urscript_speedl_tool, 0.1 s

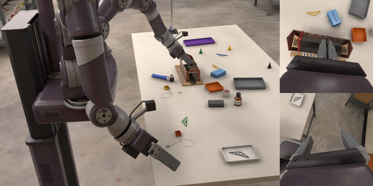R 27 600 706, 67 74 5, 42 -32 -85, 94. L 219 773 1695, 65 76 5, 7 0 -100, 9. Base. Camera 1660, -3 49 87, 100 6 0

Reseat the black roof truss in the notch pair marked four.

speedl(in_tool([0.000, 0.000, 0.000, 0.00, 0.00, 0.00]), a=5) # right
rq_move(0) # right
speedl(in_tool([0.000, 0.000, 0.000, 0.00, 0.00, 0.00]), a=5) # left
rq_move(208) # left
set_base([0.000, 0.000, 0.00])
